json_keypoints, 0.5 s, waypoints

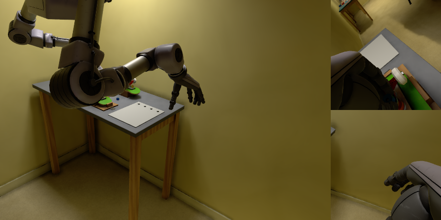R 307 -329 1006, 0 0 -100, 100 0 0, 96, tips 15 -12 123, 26 105 124, 5 106 125, -16 106 122, -40 102 103. L 243 306 875, 1 1 -100, -19 98 1, 9, tips 18 -35 124, 22 -61 125, 5 -59 125, -11 -40 59, -27 -37 54. Base. Camera -280 -875 1348, 61 67 -43, 76 -64 8
{"right": {"points": [306.9, -328.7, 1125.9, 249.0, -328.7, 1005.9, 365.0, -328.7, 1006.0], "thumb": [15.0, -12.1, 123.1], "index": [25.9, 105.4, 124.4], "middle": [5.0, 106.3, 125.3], "ring": [-16.1, 106.2, 121.7], "little": [-39.7, 102.0, 103.2]}, "left": {"points": [241.9, 304.5, 995.2, 240.0, 320.2, 875.3, 245.5, 291.5, 875.1], "thumb": [18.4, -35.4, 123.8], "index": [21.7, -60.7, 125.2], "middle": [5.0, -58.7, 124.8], "ring": [-11.5, -40.1, 59.1], "little": [-27.1, -37.3, 54.0]}, "base": [0.0, 0.0, 0.000]}

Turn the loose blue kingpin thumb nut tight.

{"right": {"points": [306.4, -329.3, 1125.9, 248.4, -329.3, 1005.9, 364.4, -329.3, 1005.9], "thumb": [15.0, -12.0, 123.1]}, "left": {"points": [241.1, 302.8, 994.9, 237.9, 313.6, 875.1, 245.7, 295.2, 874.9], "thumb": [14.7, -49.6, 118.6], "index": [21.5, -52.4, 122.6], "middle": [5.0, -52.3, 121.8], "ring": [-11.4, -41.1, 56.8], "little": [-27.1, -38.3, 52.6]}, "base": [-0.1, 0.0, 0.000]}
